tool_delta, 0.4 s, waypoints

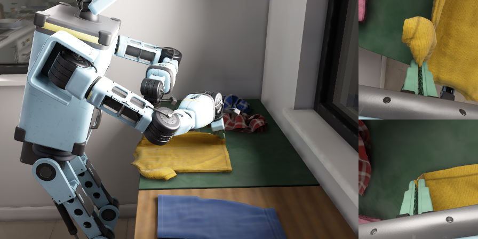R 178 676 1478, 29 88 39, 4 40 -92, 3. L -107 651 1478, -1 96 29, 5 29 -96, 4. Base. Camera 1533, 0 38 93, 100 0 0

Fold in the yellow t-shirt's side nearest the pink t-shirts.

R501518494515500505497 L500534492511500500497 B500500500
